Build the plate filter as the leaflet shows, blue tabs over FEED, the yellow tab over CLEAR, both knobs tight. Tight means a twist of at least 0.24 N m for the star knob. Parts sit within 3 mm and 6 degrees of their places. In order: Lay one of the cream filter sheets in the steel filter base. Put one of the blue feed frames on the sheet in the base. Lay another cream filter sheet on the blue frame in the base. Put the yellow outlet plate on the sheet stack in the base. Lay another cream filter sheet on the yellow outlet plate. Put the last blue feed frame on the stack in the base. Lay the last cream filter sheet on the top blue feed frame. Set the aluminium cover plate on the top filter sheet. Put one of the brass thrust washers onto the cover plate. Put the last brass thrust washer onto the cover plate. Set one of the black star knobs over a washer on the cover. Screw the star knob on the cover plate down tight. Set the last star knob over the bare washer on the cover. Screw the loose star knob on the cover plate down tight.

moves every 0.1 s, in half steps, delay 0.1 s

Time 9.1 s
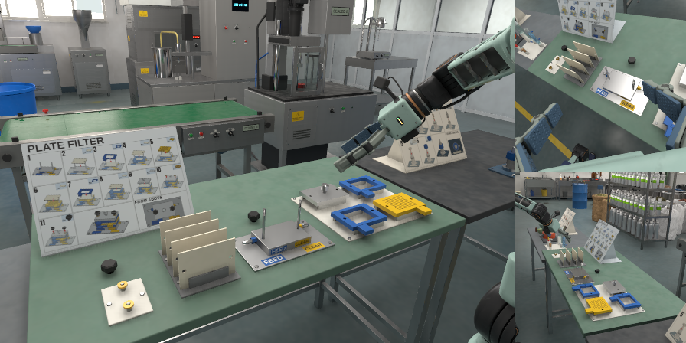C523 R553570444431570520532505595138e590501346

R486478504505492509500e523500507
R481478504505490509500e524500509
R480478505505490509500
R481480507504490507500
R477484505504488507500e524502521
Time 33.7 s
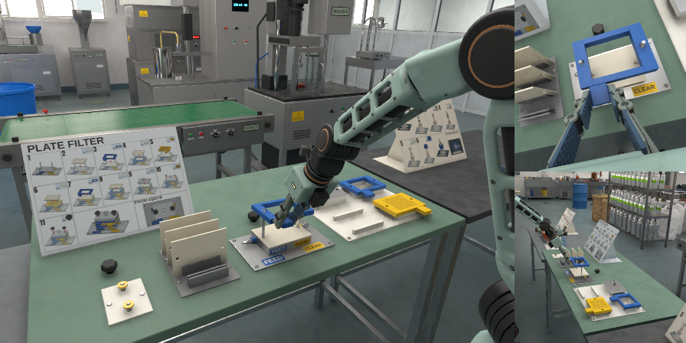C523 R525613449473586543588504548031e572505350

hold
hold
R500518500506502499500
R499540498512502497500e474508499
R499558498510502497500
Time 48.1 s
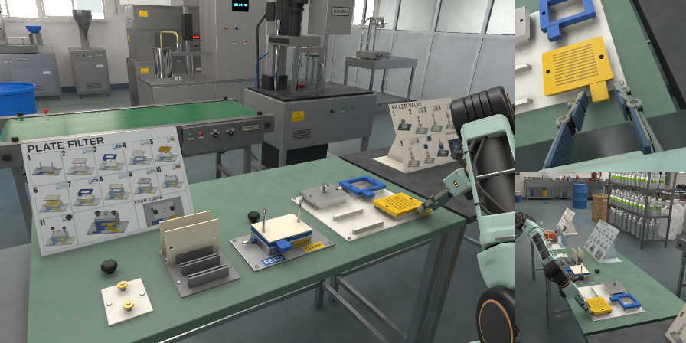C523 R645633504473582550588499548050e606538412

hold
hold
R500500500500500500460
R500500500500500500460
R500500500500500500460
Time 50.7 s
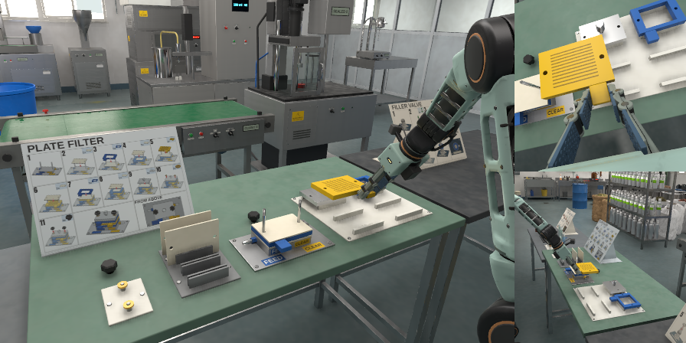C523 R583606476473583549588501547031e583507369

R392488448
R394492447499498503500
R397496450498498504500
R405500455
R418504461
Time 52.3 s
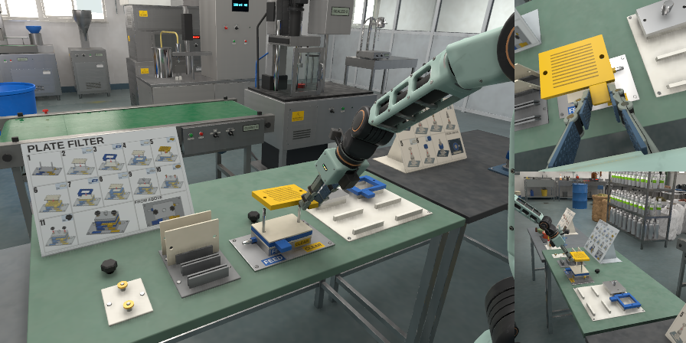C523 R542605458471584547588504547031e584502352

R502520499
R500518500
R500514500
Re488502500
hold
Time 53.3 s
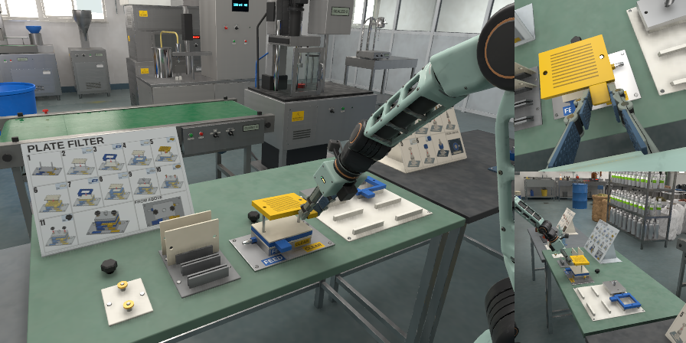C523 R542611457472583547588503547031e580503354

R501514502
R501516502
R501514502
R501510502
hold
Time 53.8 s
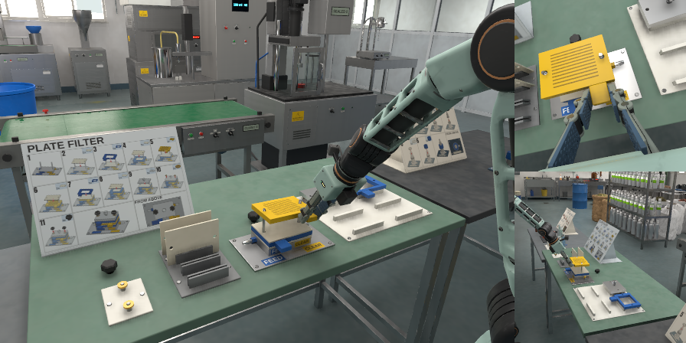C523 R542614457472583547588503547031e578504355

hold
R500514500503502498500
R500528500508502498500
R500542500
R500544500504500500500
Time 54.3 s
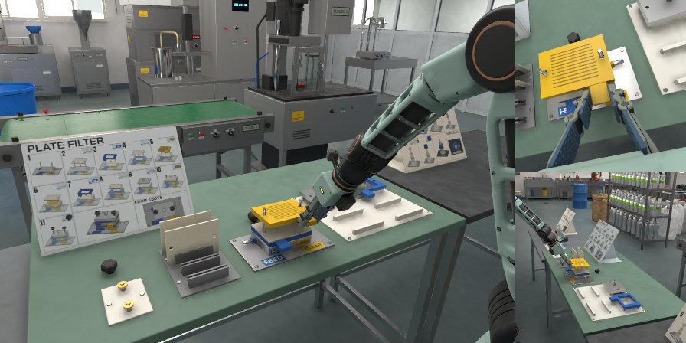C523 R542618457473582550588501547031e578504357

R501538502
R503526501500502500500
R503514501
hold
hold
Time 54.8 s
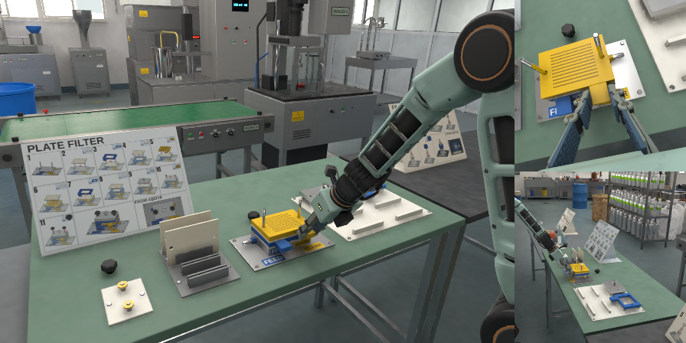C523 R542627457473581551588500547031e578506363

R501502502500500500515
hold
hold
hold
hold
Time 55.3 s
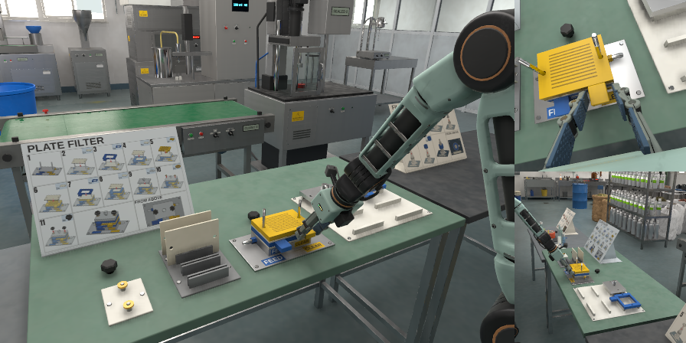C523 R542627458473581551588500547046e578506364

R499500498
hold
hold
hold
R507482489
R507460477500498500500
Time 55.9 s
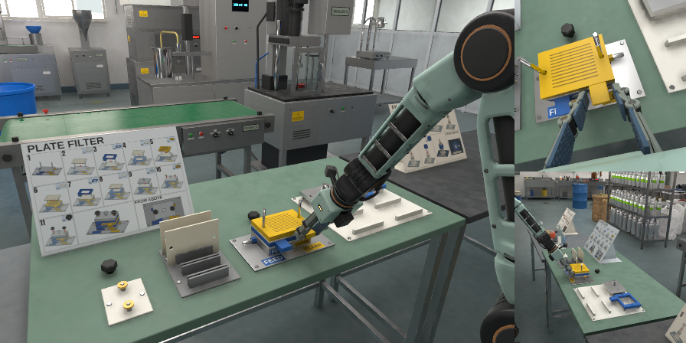C523 R542627457473582551588500547046e578506363

R480446475500482500500
R449442482497462499482
R428444492499448498500
R414448496500442500500
R406456499500440500500
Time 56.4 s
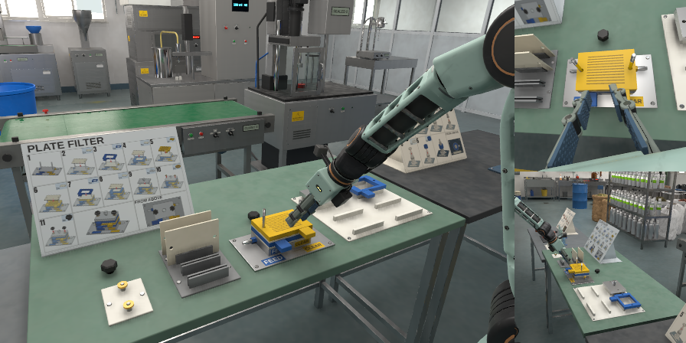C523 R531612452460582541570499571030e582503355

R403462502500438500500
R405472501500438500500
R407480500500440500500
R405488501501438502500
R407498500499438503500
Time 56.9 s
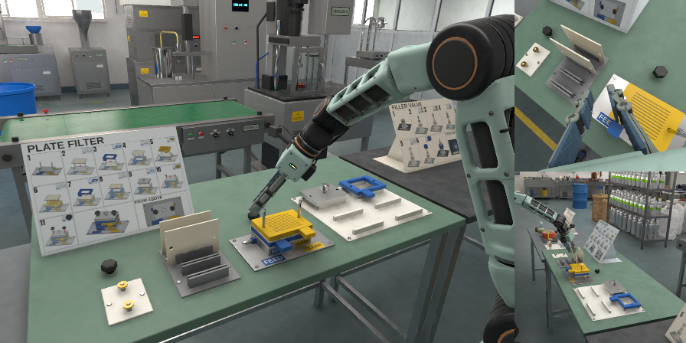C523 R505603452446583512519499598028e571508366

R409510501499440503500
R409518501501442502500
R417522501501446502500
R428522501501454502500
R450516502499468503500
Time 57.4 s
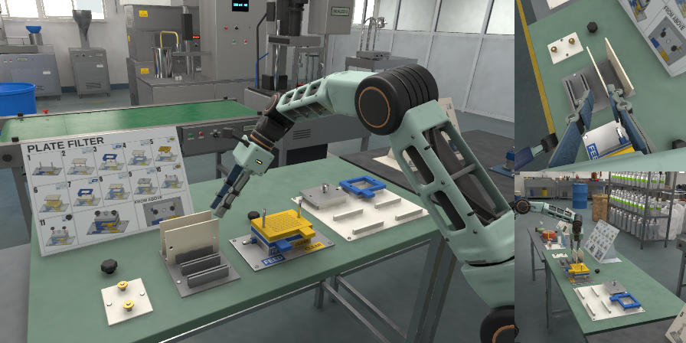C523 R481607453448583481465500594028e556526387

R468510501499480503500
R484504500501490502500
hold
hold
hold
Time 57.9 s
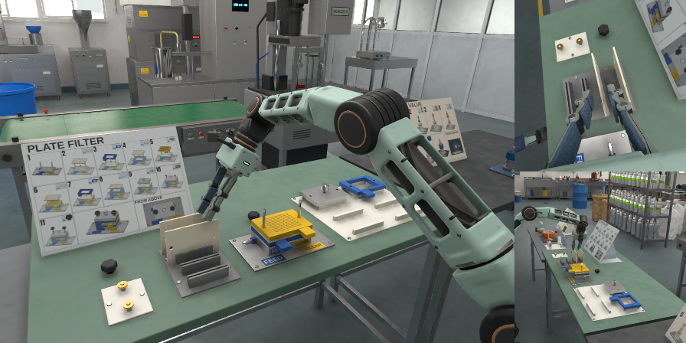C523 R475610453451583474452499588028e550536394

R493510497
R486524492
R480532486498500501500
R478534487
R482528490
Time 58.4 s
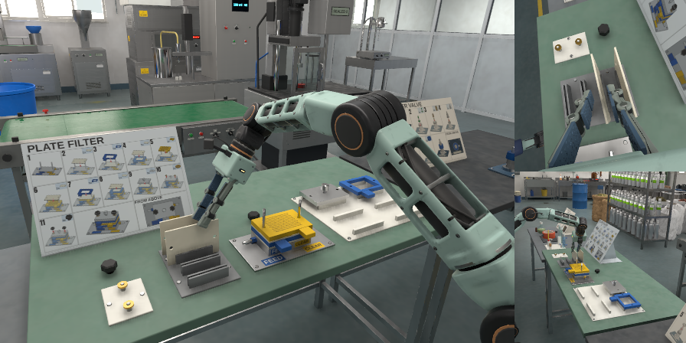C523 R472615451450583473452500588028e549537394

R487520494501502502500
R493510497
R499504498500500500500
R500500500
R500500500500500500472
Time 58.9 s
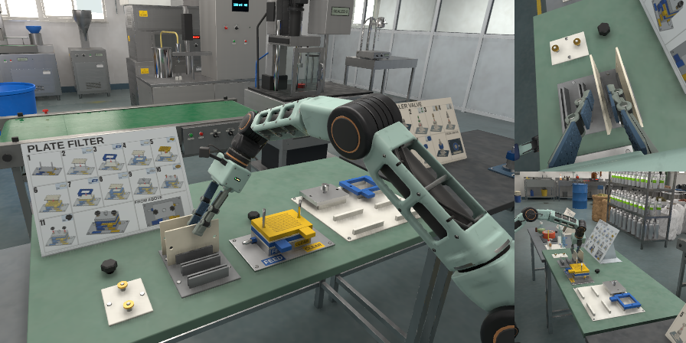C523 R469619449450582474453499588028e547538394

hold
hold
hold
hold
hold
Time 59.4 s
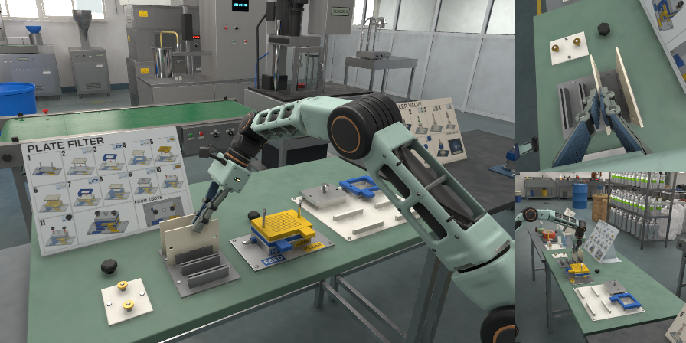C523 R469619449450582474453499588003e547538394

hold
hold
R500476500
R502452499501500502500
R514430501513500506500
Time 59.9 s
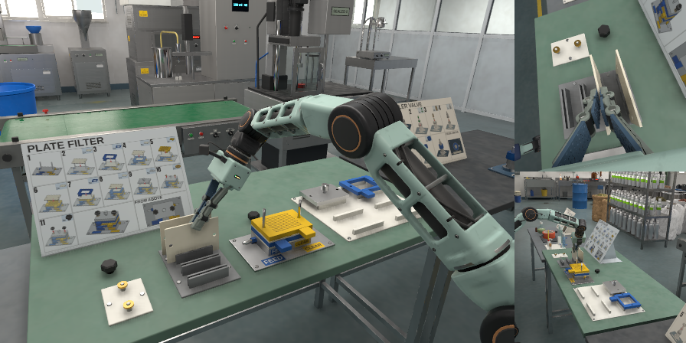C523 R469615449450582474453499588003e548538394

R526426501524500513500
R542444500538498521500
R552472501549498527500
R558484500553500529500
R561488501552500527500
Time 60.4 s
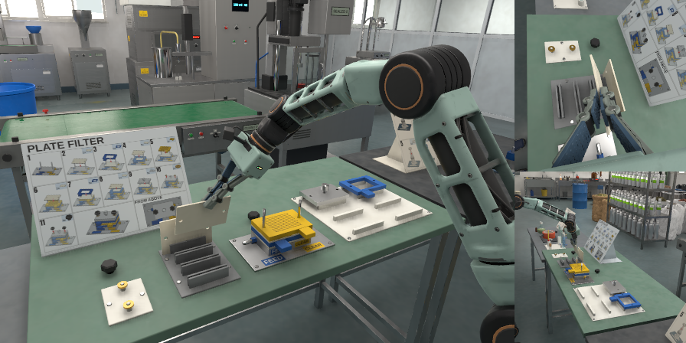C523 R479601450434576500456462581003e562518380

R562494502549498524500
R561498505543498521500
R565502507540498520500
R574506514540498520500
R584508519541498522500
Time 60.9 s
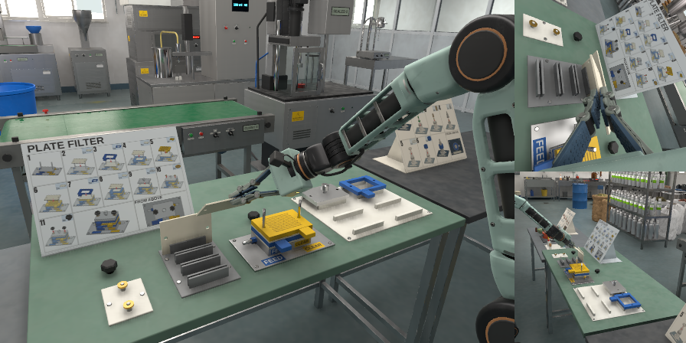C523 R497600451420553528469423556003e580507369

R595512527542500524500
R608520533541500522500
R608524533536500520500
R594522528529500517500
R571518520522500513500
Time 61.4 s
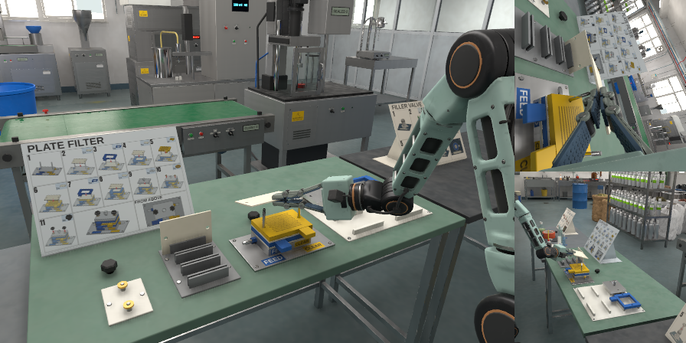C523 R524605458413524542486404525003e585511381

R543512514514498508500
R521506508508498505500
hold
hold
hold
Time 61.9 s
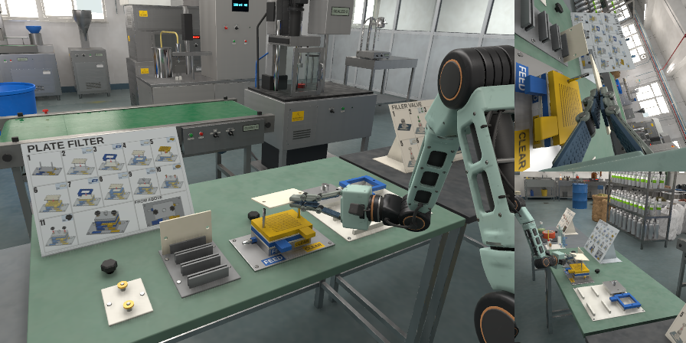C523 R533607460411515543491402515003e588518392

R500512500500502500500
R503524501501502502500
R503524501
R501520502
R500516500
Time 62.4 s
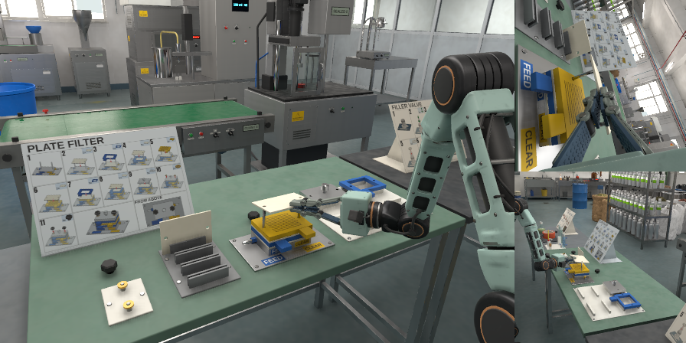C523 R533611460411514544492401515003e588520395

R499514498
R500510500
R498504501
hold
hold
R498516501496500498500
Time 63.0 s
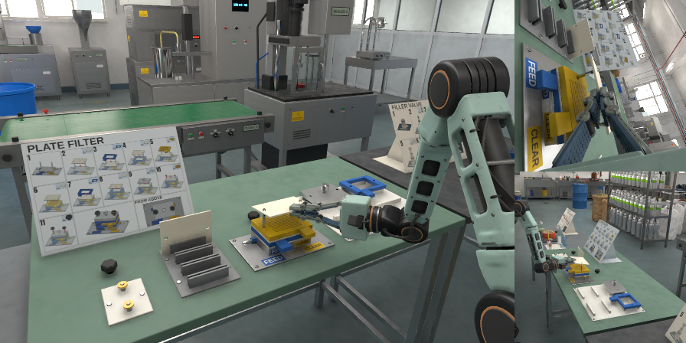C523 R533614460411514544492401515003e587522398

R498534501492500495500
R498538501492500495500
R499530503
R499518503499500498500
hold
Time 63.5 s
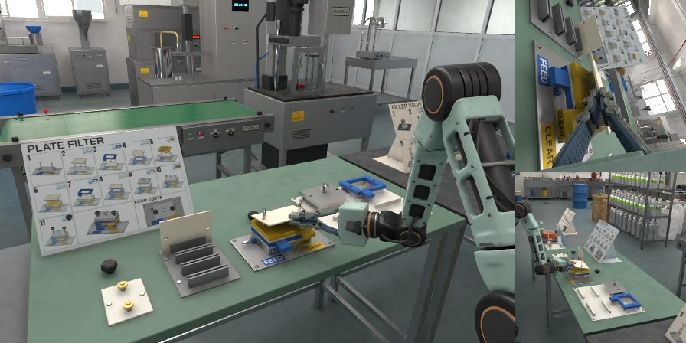C523 R533621460412518543490402519003e586525401

hold
hold
R499500503500500500510
R499500503500500500507
hold
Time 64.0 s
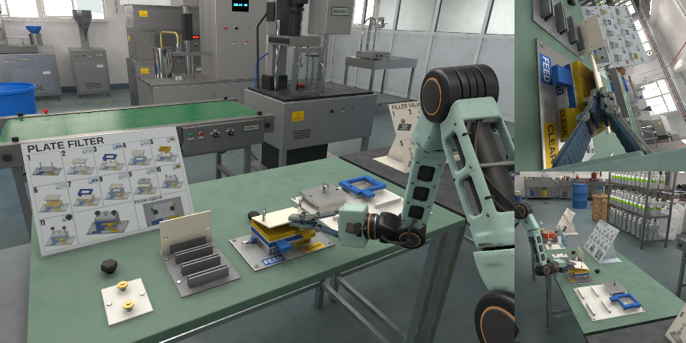C523 R533621461412518543489403519007e586526401

hold
hold
hold
R509498483
R518498468
R529496464498504501500
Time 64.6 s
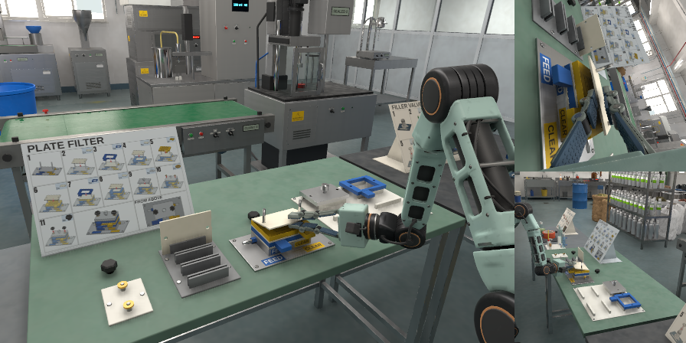C523 R534621459412519543489403520013e587525401

R536492474492508502500
R552482513479518508500
R567474557465530512537
R576476580457538514500
R578480584455540515500
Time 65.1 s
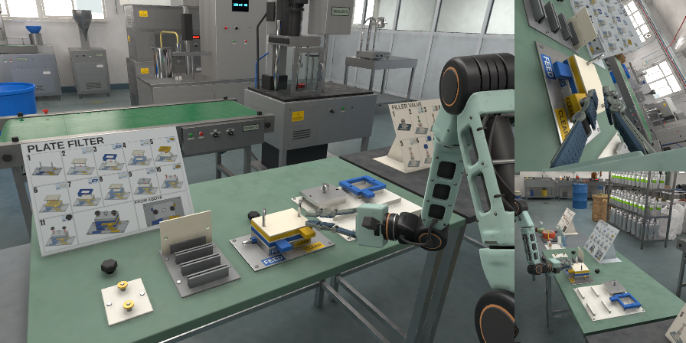C523 R546618460418521553498406535014e592520395

R582488586455542515500
R581496584456542512500
R581504584454542513500
R581508584454542513500
R580514582454542513500
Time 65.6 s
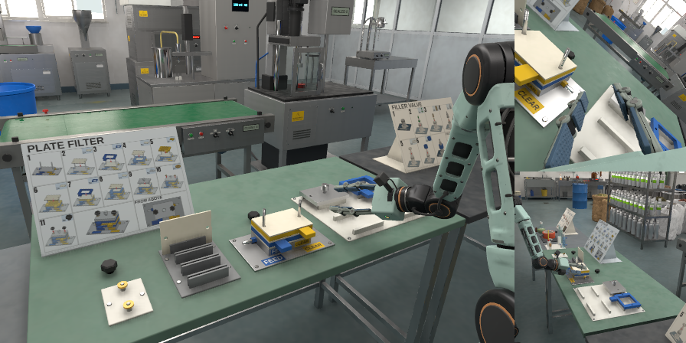C523 R568615483437537568530431565050e596515389

R581518584454544513500
R581520584456544512500
R581520584457542514500
R580518582457542514500
R578518579456540512500
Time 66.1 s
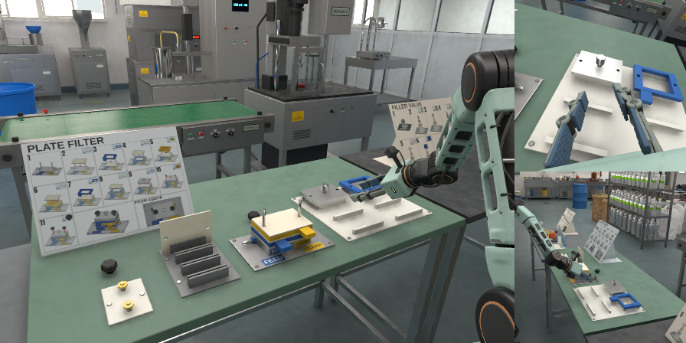C523 R591619505457559568564467569050e598520395

R568516574461538512500
R562516568465534512500
R546514549475526508500
R529510529484518505500
R513502513494510501500
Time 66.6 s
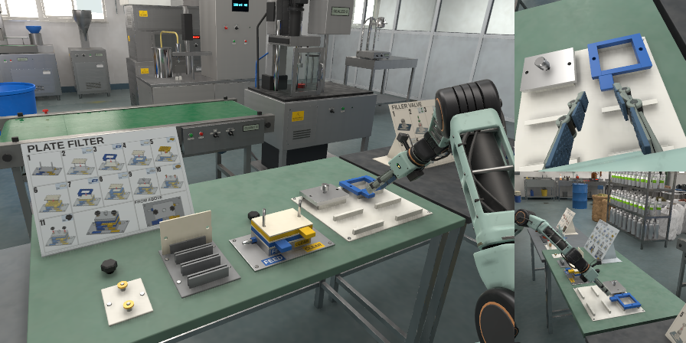C523 R609624524470578555586497551050e597535410

hold
hold
R497500499500500500500
hold
R500502500
